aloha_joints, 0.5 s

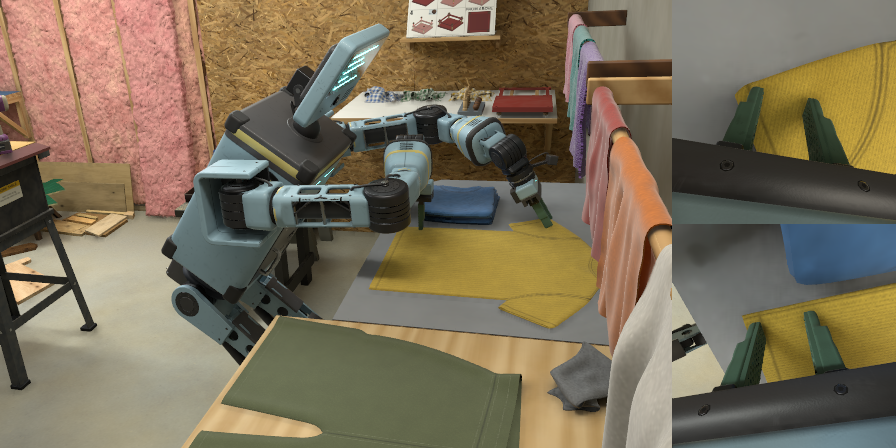R joints 126 2 -83 101 92 -97 6, 400 70 855, 0 0 -100, 100 4 0, 37. L joints 133 23 -100 71 75 -67 55, 737 156 858, 50 2 -86, 4 -100 0, 38. Torso joints 280. Base. Camera 757 -1479 1512, -32 87 -38, 95 32 -7
[2.318, 0.400, -1.748, 1.231, 1.306, -1.167, 0.958, 0.34, 2.197, 0.040, -1.445, 1.765, 1.613, -1.691, 0.113, 0.34, 0.280, 0.000, 0.000, 0.000]

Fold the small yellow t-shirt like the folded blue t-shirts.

[2.311, 0.396, -1.747, 1.221, 1.301, -1.158, 0.954, 0.29, 2.190, 0.041, -1.451, 1.765, 1.605, -1.686, 0.112, 0.29, 0.280, 0.000, 0.000, 0.000]
